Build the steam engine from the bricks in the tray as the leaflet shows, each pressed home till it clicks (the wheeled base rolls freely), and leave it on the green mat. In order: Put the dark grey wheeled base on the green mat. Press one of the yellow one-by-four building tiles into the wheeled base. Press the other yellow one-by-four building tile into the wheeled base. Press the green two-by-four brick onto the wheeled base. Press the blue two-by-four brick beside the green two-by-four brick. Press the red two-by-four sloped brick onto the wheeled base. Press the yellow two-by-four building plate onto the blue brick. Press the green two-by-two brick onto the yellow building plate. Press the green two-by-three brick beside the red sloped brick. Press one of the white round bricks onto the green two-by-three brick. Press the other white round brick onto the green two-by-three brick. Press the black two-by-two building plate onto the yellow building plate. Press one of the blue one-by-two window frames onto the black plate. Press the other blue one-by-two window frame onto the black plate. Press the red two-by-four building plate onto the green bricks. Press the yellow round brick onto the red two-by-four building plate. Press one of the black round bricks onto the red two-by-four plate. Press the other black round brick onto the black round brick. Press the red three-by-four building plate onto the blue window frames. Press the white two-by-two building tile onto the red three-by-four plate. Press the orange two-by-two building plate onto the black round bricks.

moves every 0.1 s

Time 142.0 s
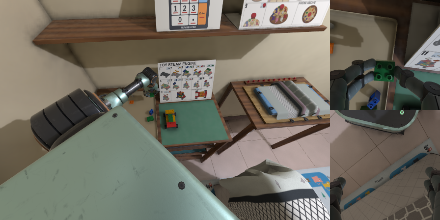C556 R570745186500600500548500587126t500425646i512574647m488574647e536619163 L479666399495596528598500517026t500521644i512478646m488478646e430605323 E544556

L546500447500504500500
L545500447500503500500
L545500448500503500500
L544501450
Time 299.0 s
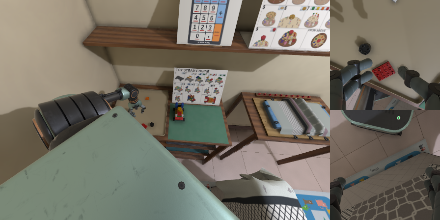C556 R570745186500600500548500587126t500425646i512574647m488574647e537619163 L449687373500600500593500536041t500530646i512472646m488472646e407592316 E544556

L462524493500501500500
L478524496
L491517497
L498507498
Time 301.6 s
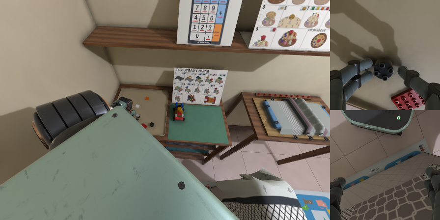C556 R570745186500600500548500587126t500425646i512574647m488574647e537619163 L437711371500600500594500535041t500530646i512472646m488472646e417605310 E544556

Lt500488500m500511500
Lt500493500i500511500m500510500
Lt500494497i500504498m500504498
Lt500483492i500511495m500511495
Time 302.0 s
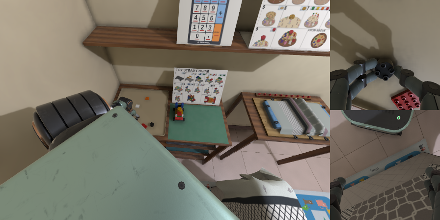C556 R570746186500600500548500587126t500425646i512574647m488574647e537619163 L437711371500600500594500535025t500522646i512480647m488481647e417605310 E544556

Lt500473486i500518492m500518492
Li500519493
L501497500t500475488i500520492m500520492
L501487500i500521492
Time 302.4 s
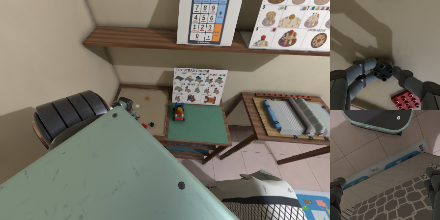C556 R570745186500600500548500587126t500425646i512574647m488574647e537619163 L438711371500600500594500535022t500519644i512479646m488481646e417605310 E544556

L503474500
L514460500500499500500
L528451501500498500500
L543455503500498500500
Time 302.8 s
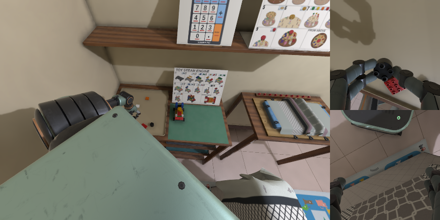C556 R570745186501600500548500587126t500425646i512574647m488574647e537619163 L441699371500600500593500536022t500519644i512479646m488481646e409597312 E544556

L555465505500498500500
L564475506499498500500
L565483505499497500500
L566489506500497500500
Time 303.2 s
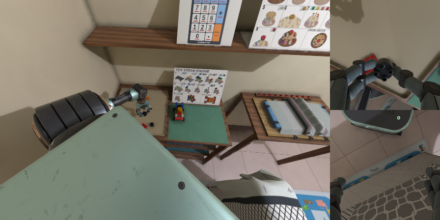C556 R570745186500600500548500587126t500425646i512574647m488574647e536619163 L467685374500600500592500539022t500519644i512479646m488481646e419605314 E544556

L566493506500497500500
L569495505500497500500
L567497505
L568498505501498500500
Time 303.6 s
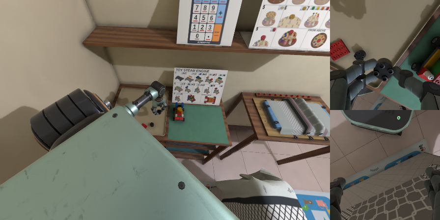C556 R570745186500600500548500587126t500425646i512574647m488574647e536619163 L494683376500600500591500543022t500519644i512479646m488481646e446617314 E544556

L568499505501498500500
L563499505500498500500
L558499505500498500500
L545499503
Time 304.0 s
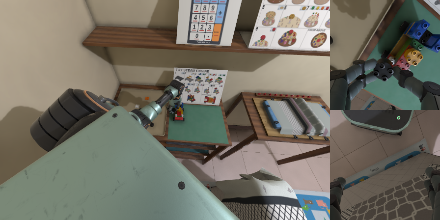C556 R569746186500600500548500587126t500425646i512574647m488574647e536619163 L520683379500600499589501545022t500519644i512479646m488481646e472616316 E544556

L533498502
L517498501
hold
hold
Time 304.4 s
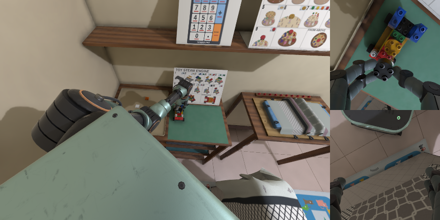C556 R569746186500600500548500587126t500425646i512574647m488574647e536619163 L530683379500600500589501546022t500519644i512479646m488481646e481614318 E544556

hold
hold
hold
L499500500
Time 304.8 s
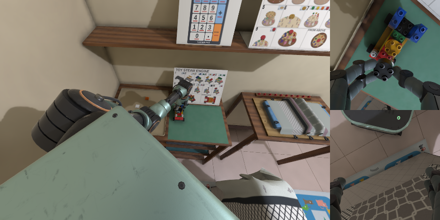C556 R569746186500600500548500587126t500425646i512574647m488574647e536619163 L530683379500600500589500546022t500519644i512479646m488481646e481614318 E544556

L498500500t500476490
hold
hold
hold
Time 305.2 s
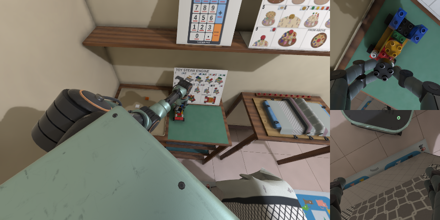C556 R569746186500600500548500587126t500425646i512574647m488574647e536619163 L529683380500600500589500546022t500519645i512479646m488481646e480614318 E544556

L500507499499499501500
L500514500498498503500
L500517500
L500515500
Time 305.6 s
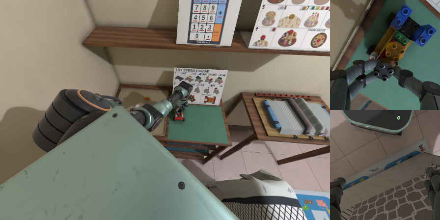C556 R569746186500600500548500587126t500425646i512574647m488574647e536619163 L529689380497600498588504547022t500519645i512479646m488481646e483612320 E544556

L500509499
hold
hold
hold
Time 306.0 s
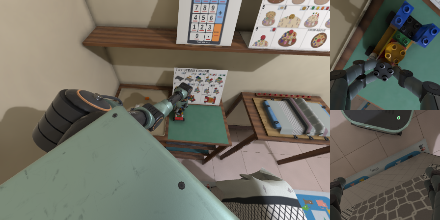C556 R569746186500600500548500587126t500425646i512574647m488574647e536619163 L530690380497600498588503547022t500519645i512479646m488481646e484611320 E544556

L499500499500499501500
hold
L499501500500500501500
L499502500
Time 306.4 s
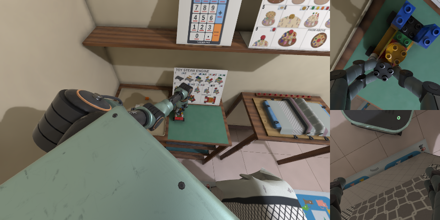C556 R569746186500600500548500587126t500425646i512574647m488574647e536619163 L529691380496600498588505548022t500519645i512479646m488481646e485611320 E544556

L499503500
L499503499
L498503499
L499505499
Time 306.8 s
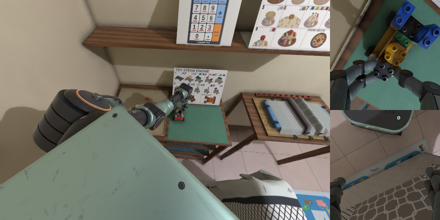C556 R569746186500600500548500587126t500425646i512574647m488574647e536619163 L530692380496600498588504547022t500519645i512479646m488481646e486610321 E544556

L499506499
L498507499
L498507499
L498508498
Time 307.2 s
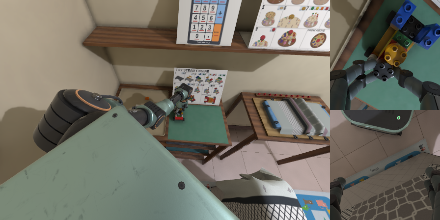C556 R570746186500600500548500587126t500425646i512574647m488574647e536619163 L530693381496600498588504547022t500519645i512479646m488481646e487610322 E544556

hold
hold
hold
hold
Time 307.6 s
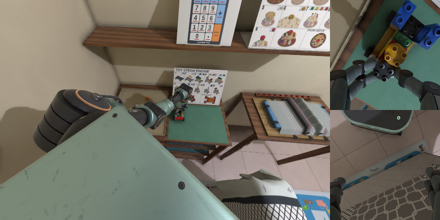C556 R570746186500600500548500587126t500425646i512574647m488574647e536619164 L530693381496600499588504547022t500519644i512479646m488481646e487610322 E544556

L499503499t500488496i500511497m500511497
L499499499500499500500t500501500i500501500m500501500
L499499499t500501500i500499500m500499500
L499499499t500502500i500498500m500498500
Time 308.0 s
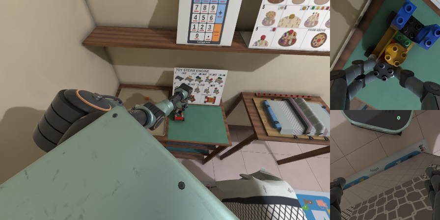C556 R569745186500600500548500587126t500425646i512574647m488574647e536619163 L530692380496600499588504548026t500521645i512477646m488479646e486610320 E544556

Lt500503500i500497500m500497500
L499496498t500507500i500494500m500494500
L499487499t500508500i500494500m500494500
L496478499t500505500i500497500
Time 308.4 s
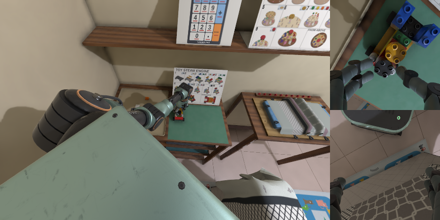C556 R569746186500600500548500587126t500425646i512574647m488574647e536619163 L529691380496600499588504548037t500527645i512472646m488474646e485611320 E544556

L480475495500502500500
L461478488500504500500
L447486483500505499500
L441494481500505499500
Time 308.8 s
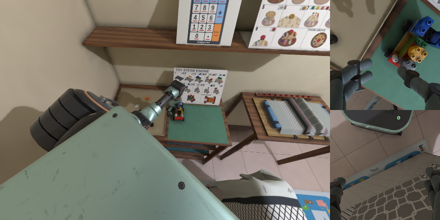C556 R569746186500600500548500587126t500425646i512574647m488574647e536619163 L514682375497600500590503544041t500529645i512471646m488472646e469618315 E544556

L439499481500506499500t500501500
L440501482500507499500
L442506483499507499500
L443512482499507499500
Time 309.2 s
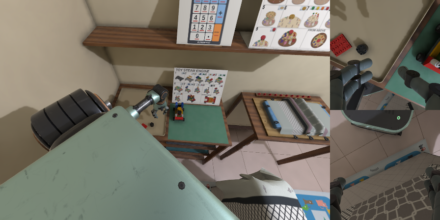C556 R570746186500600500548500587126t500425646i512574647m488574647e536619163 L490684368498600500594502535041t500530645i512471646m488472646e442618309 E544556

L452520485500505499500
L461526487500504499500
L476528492500503499500
L488525496
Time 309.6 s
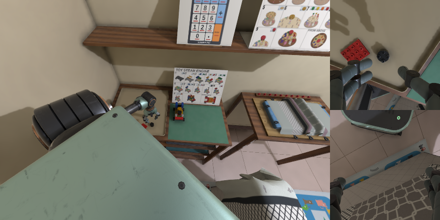C556 R570745186501600500548500587126t500425646i512574647m488574647e537619163 L476694364500600500596500530041t500530645i512471646m488472646e427614306 E544556

L497515498500501500500
L500505499
hold
hold
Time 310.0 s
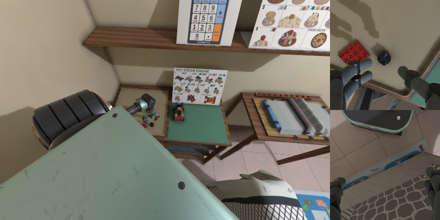C556 R570746186500600500548500587126t500425646i512574647m488574647e536619163 L475697364499600500596501529041t500530645i512471646m488472646e428615305 E544556

L500507499
L500516499500499500500
L500524500
L500528500501498499500
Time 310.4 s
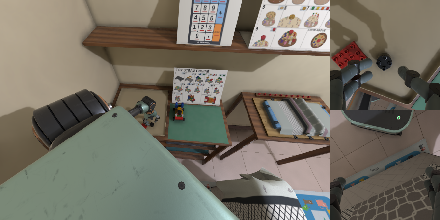C556 R570746186500600500548500587126t500425646i512574647m488574647e536619163 L475704364500600500595501530041t500530645i512471646m488472646e432616304 E544556

L500524500
L500517499
L500508499
hold
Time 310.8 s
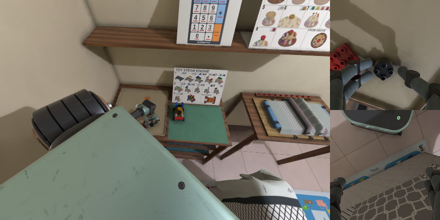C556 R570746186500600500548500587126t500425646i512574647m488574647e536619163 L476711364500600500595499531041t500530645i512471646m488472646e436618303 E544556

hold
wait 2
Lt500497500i500504500m500504500
Lt500489500i500512500m500512500
hold
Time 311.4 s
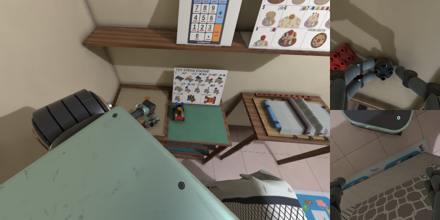C556 R570746186500600500548500587126t500425646i512574647m488574647e536619163 L475711364500600501595499531029t500523645i512478647m488478647e436618303 E544556

Lt500489500i500510500m500510500
Lt500495498i500504498m500504498
Lt500484493i500512495m500512495
Lt500475487i500519491m500519491
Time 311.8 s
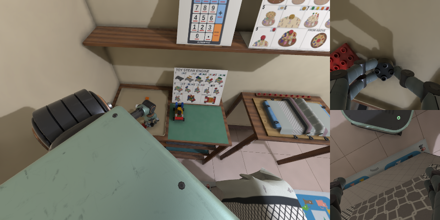C556 R570746186500600500548500587126t500425646i512574647m488574647e536619163 L475711364500600501595499531023t500521645i512480646m488481646e436618303 E544556

L500500500t500475488i500520492m500519492
L500498500t500475488i500521492m500521492
L500488499500502500500
L500476499500504501500
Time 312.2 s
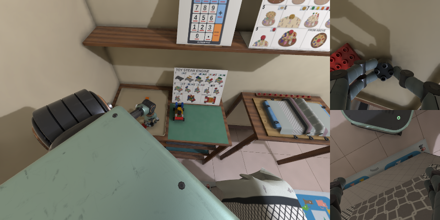C556 R570746186500600500548500587126t500425646i512574647m488574647e536619163 L475709364500600500595500530022t500520644i512481646m488481646e435618303 E544556

L503461501500510500500
L507451502500516500500
L515447504499522500500
L524451506499525500500
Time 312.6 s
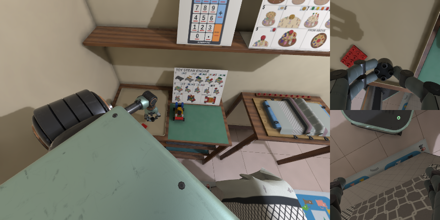C556 R570745186500600500548500587126t500425646i512574647m488574647e537619163 L480689365500600500600500505022t500520644i512481646m488481646e428614306 E544556

L536462510499528500500
L544476512499529501500
L551488514499529501500
L553495515500529500500
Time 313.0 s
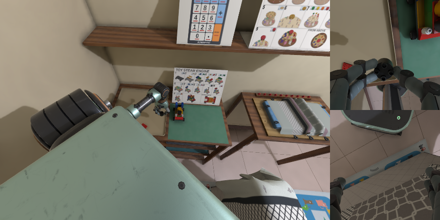C556 R570746186500600500548500587126t500425646i512574647m488574647e536619163 L498680371499600500594500466022t500520644i512481646m488481646e443618310 E544556

L554499514500529500500
L554499515500528500500
L551499514500524500500
L546499513501520500500
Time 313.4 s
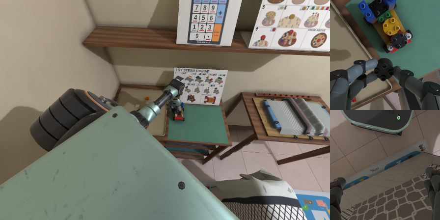C556 R569746186500600500548500587126t500425646i512574647m488574647e536619163 L519680377499600499575500434022t500520644i512481646m488481646e467618315 E544556

L538499510501514500500
L527499507501509500500
L514499504500504499500
hold
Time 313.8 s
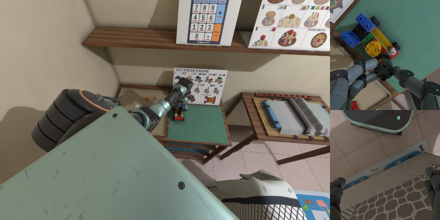C556 R569746186500600500548500587126t500425646i512574647m488574647e536619163 L529680379499600499567500426022t500520644i512481646m488481646e480614318 E544556

hold
L499499499501500500500
hold
L500499499
